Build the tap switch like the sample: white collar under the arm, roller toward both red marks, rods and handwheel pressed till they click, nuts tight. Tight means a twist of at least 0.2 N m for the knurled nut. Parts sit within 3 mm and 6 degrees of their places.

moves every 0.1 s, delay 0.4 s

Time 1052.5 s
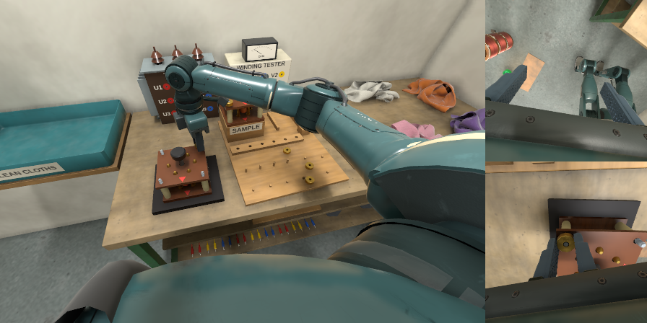C548 R467604359501600499545499411024e538557338 L383552250499600501586500550110e386504174 E470548

hold
R500500500500501500500
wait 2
R500500501500501500510
hold
R500500500
hold
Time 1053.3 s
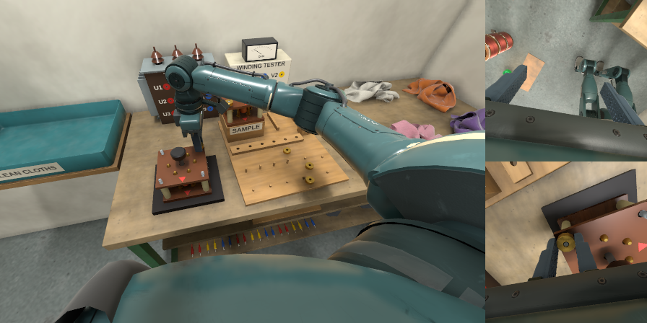C548 R467604359501600499510499400026e538558338 L383552250500600501586500550110e386504174 E470548

R501496499
R502489500
R509485502500497500505
R519488504500493500500
R528495506500489500500
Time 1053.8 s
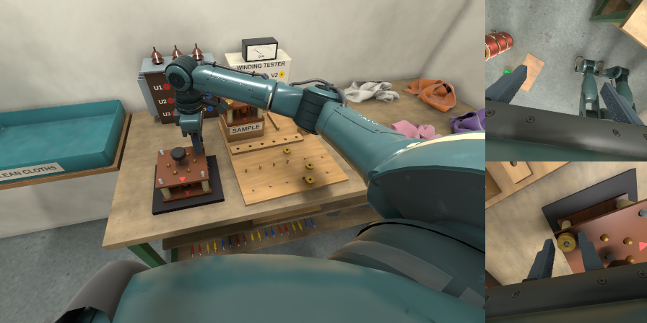C548 R467604359501600499509499400036e538557338 L383552250500600501586500550110e386504174 E470548

R531503507500485500500
R530507506500482500500e529498500
R527508505500481500500
R526508505500481500500
R524507505500481500500
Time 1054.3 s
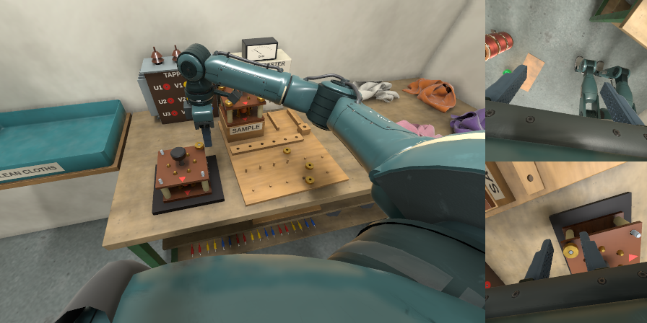C548 R476599361500600499521499402041e545556339 L383552250500600501586500550110e386504174 E470548

R523507505500481500500
R522507505500481499500
R522506505500482499500
R521506505500482500500
R521506504499481500500
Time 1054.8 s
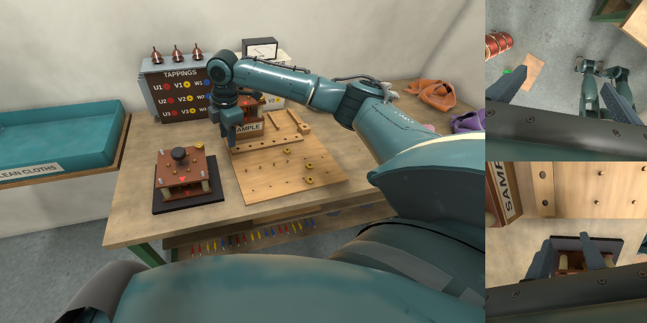C548 R488603364500600500550500413041e558555338 L383552250500600501586500550110e386504174 E470548

R521506504499481500500
R520506504500481500500
R520506504500482500500
R520506504500482500500
R521506505500481500500
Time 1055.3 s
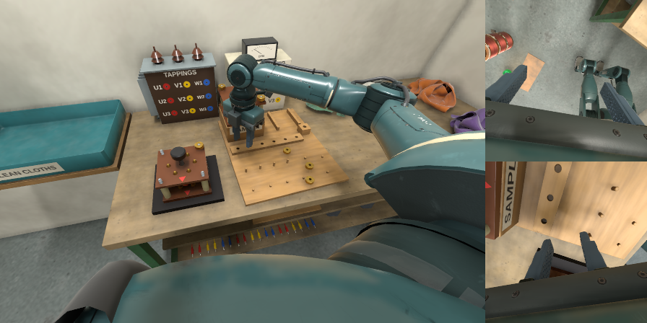C548 R501606366501600499578499438041e568555336 L383552250500600501586500550110e386504174 E470548

R521506505500481500500
R522506504500481500500
R522507504500482500500
R523507505500481500500e516493493
R524507505500481500500
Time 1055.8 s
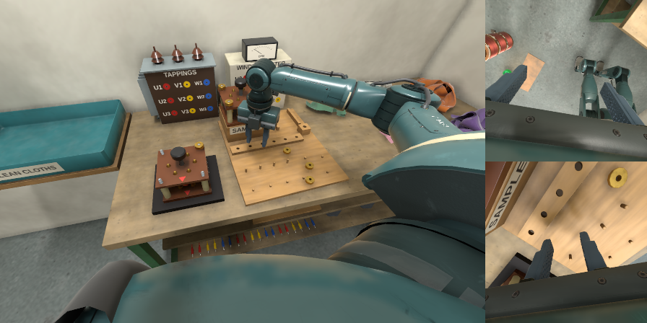C548 R512610369500600499595499468041e576555334 L383552250500600501586500550110e386504174 E470548

R526507506500481500500
R528509505500482499500
R530508506500482500500
R527508506500485500500
R522506505500489500500
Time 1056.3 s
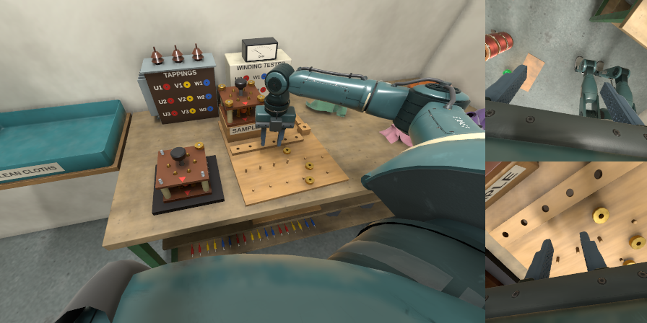C548 R524613371500600499600500501041e585553330 L383552250499600501586500550110e386504174 E470548

R514504503500493500500
hold
hold
R500500500
hold
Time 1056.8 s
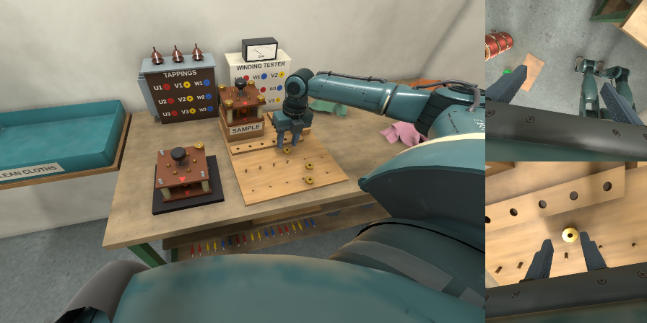C548 R537617374500600499596500527041e592551326 L383552250500600501586500550110e386504174 E470548

R500503500
R500509500
R499513500
R499514500
R500511500
R501508500
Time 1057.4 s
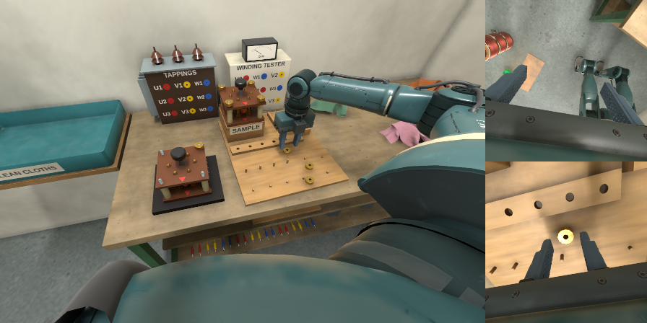C548 R538618375500600499596500529041e593551325 L383552250500600501586500550110e386504174 E470548

hold
R499501500
hold
R500500500501500500460
hold
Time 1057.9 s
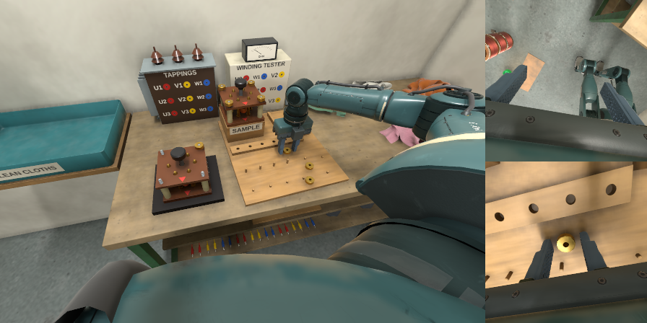C548 R538624374500600499596500529041e592553325 L383552250499600501586500550110e386504174 E470548

hold
hold
hold
hold
hold
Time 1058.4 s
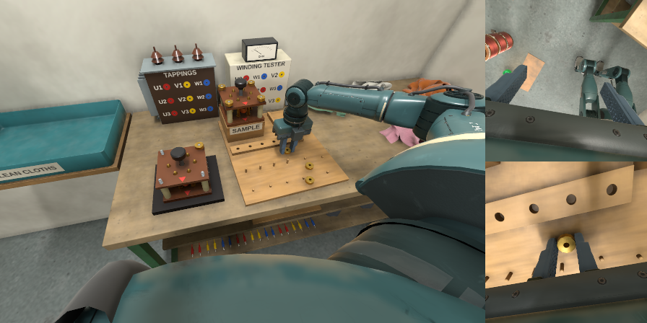C548 R538624374500600500596500529025e592553325 L383552250499600501586500550110e386504174 E470548

hold
R498493500
R494485499
R481480496
R468480493
R457481491499501500500
R453481490
R450481489e470501516
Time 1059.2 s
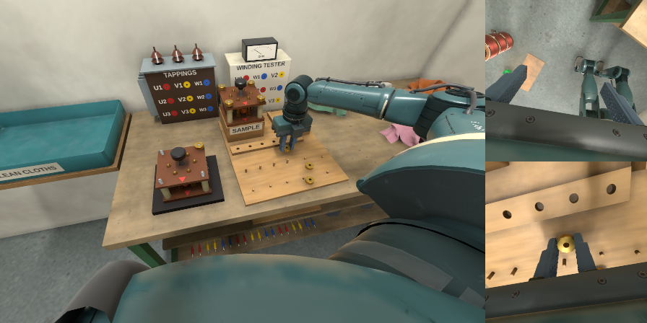C548 R537621374500600500596500529024e592553325 L383552250499600501586500550110e386504174 E470548

R451481489e468498516
R451481490500501500500
R451481490
R450482489
R450483489500501500500
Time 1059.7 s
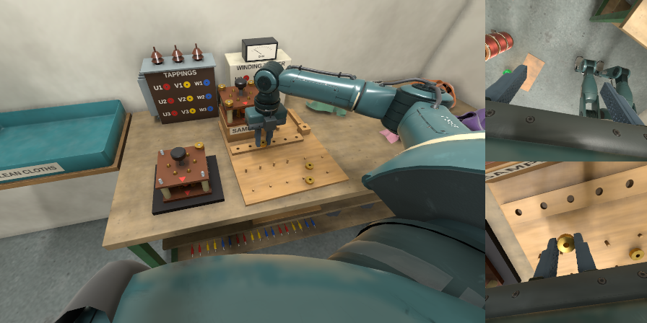C548 R513610369500600499596500528024e580554332 L383552250499600501586500550110e386504174 E470548

R450485489
R449486490501501501500
R449489489501501501500e454493503
R448492489e452492500
R448494489500501500500
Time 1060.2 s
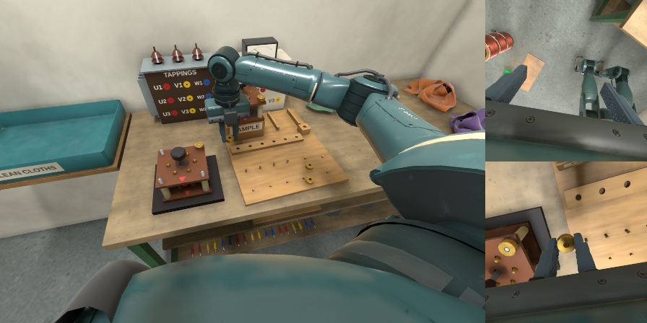C548 R487600363501600499597499526024e560553339 L383552250499600501586500550110e386504174 E470548

R448496489
R449498489
R452501489
R464502492
R477501495
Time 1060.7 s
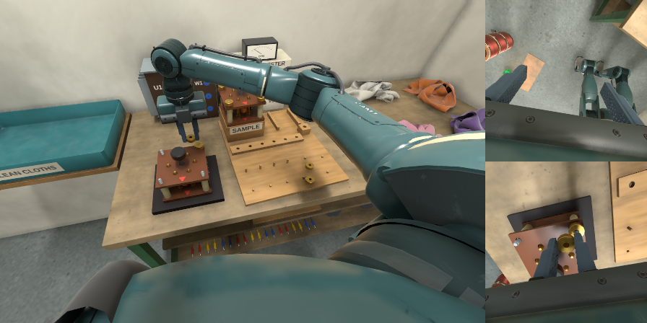C548 R460596357501600499597499524024e535550339 L383552250499600501586500550110e386504174 E470548

R489501498
hold
R500500500
hold
R500501500
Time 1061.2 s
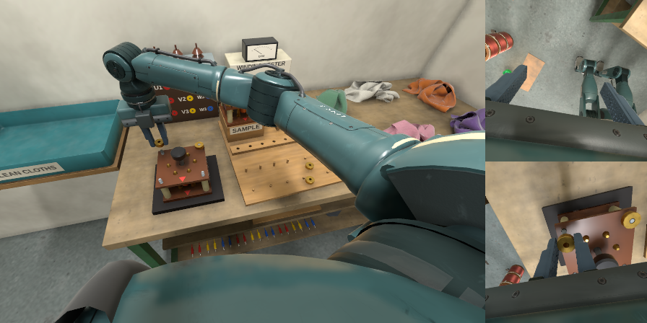C548 R441596353501600500597500524024e513548333 L383552250499600501586500550110e386504174 E470548

R500506500500501500500
R500511500
R501512500
R500510500
R500509500
R500508500
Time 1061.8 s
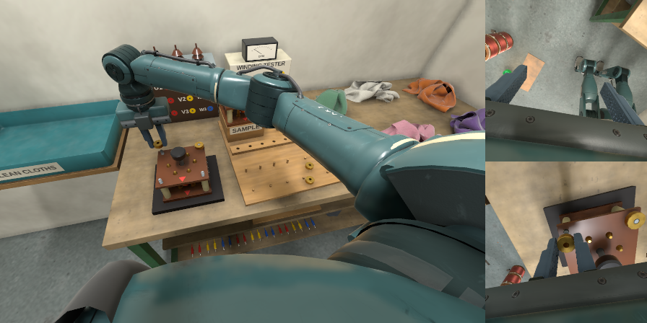C548 R441598353500600500597500523024e512549332 L383552250500600501586500550110e386504174 E470548

R500505500
hold
R500500500
hold
R500500500500500500510
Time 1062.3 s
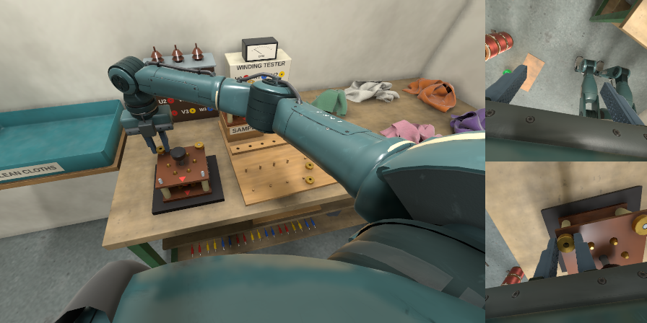C548 R441603353500600500597500523024e513552332 L383552250500600501586500550110e386504174 E470548

hold
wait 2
R500501500
R497503500
R495504499
R497503493
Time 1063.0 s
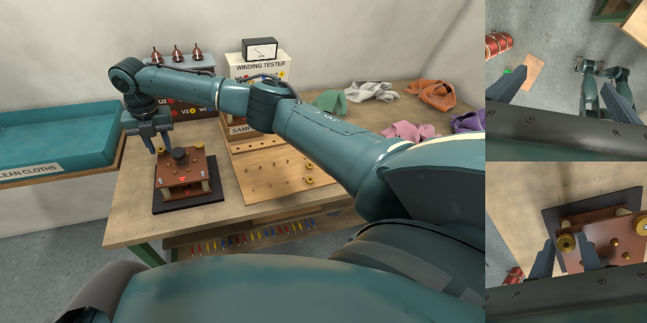C548 R441603353500600500597500523034e512552332 L383552250500600501586500550110e386504174 E470548

R500501488e504500502
R497500485
R492500486
R485500488499499501500
R480500492
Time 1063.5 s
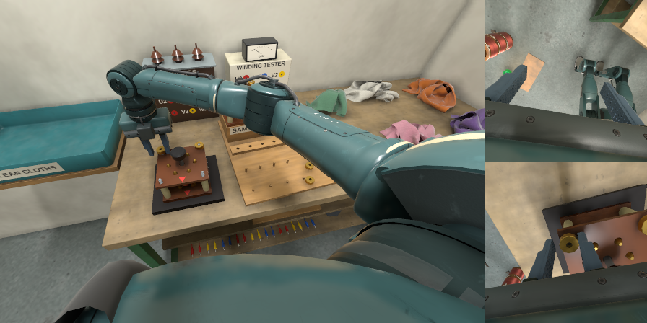C548 R440604351501600500597499523035e511552331 L383552250499600501586500550110e386504174 E470548

R478500501
R484500508
R491499515
R496499517
R498499518
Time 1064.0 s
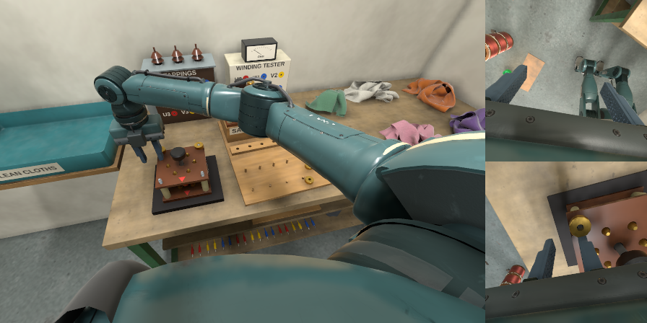C548 R435605346501600499597499523034e509552330 L383552250499600501586500550110e386504175 E470548

R499499517
R504499517
R509499515
R514499511
R516499506
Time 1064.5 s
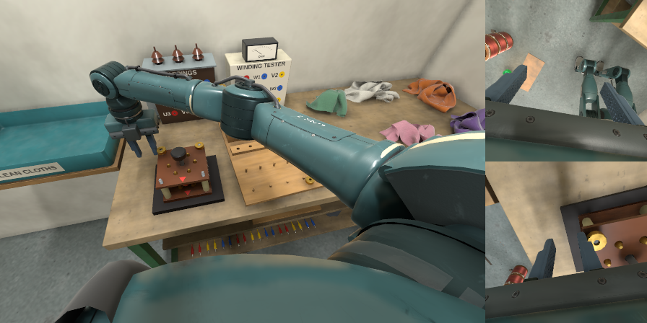C548 R431605351500600499597500524034e501550325 L383552250500600501586500550110e386504174 E470548

R514500499
R513501494
R510500488
R506500484
R502500482e509500505
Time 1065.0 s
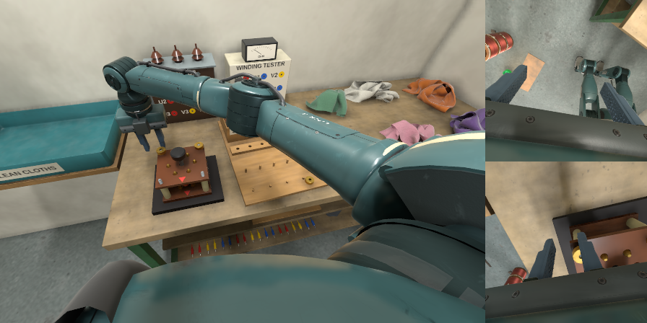C548 R436604357500600499597500524034e504550327 L383552250499600501586500550110e386504174 E470548

R501500483e506499504
R496500485e500501500
R491500486
R484500489
R479500494
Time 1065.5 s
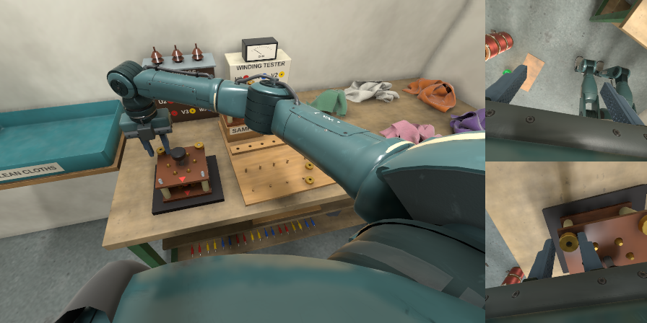C548 R440605351500600500597500524035e512552331 L383552250500600501586500550110e386504174 E470548

R480500503
R486499509
R491499515
R495499519
R498499519
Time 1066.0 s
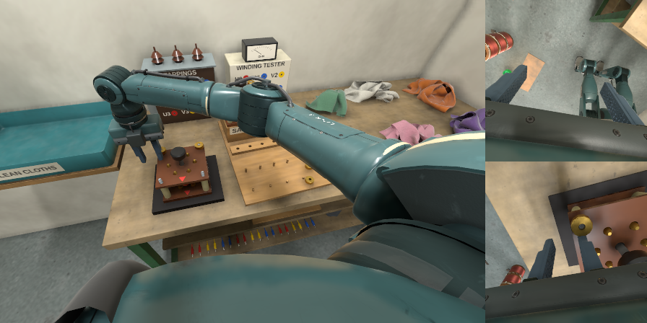C548 R435605346501600499597499523034e509552330 L383552250499600501586500550110e386504175 E470548

R500499518
R505499517
R509499515
R515499511
R516499505
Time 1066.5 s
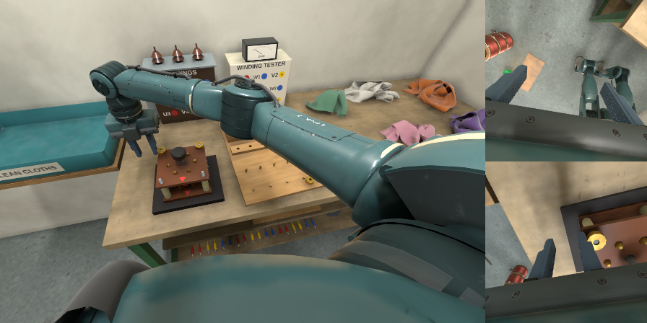C548 R431605352500600499597501524034e501550325 L383552250500600501586500550110e386504174 E470548

R514500499
R512501493
R509500487
R505500484
R502500483
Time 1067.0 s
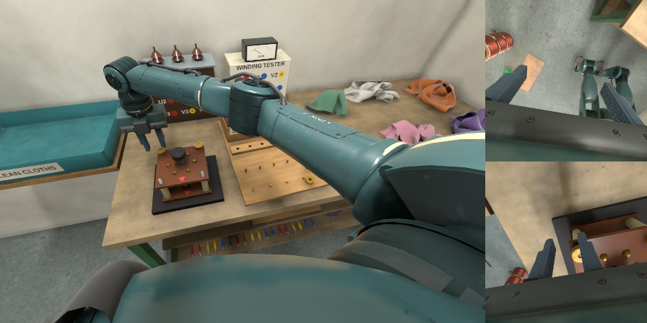C548 R436604357500600499597500524034e504550327 L383552250499600501586500550110e386504174 E470548

R501500484
R496500485
R490500487
R484500490e486495494
R480500494
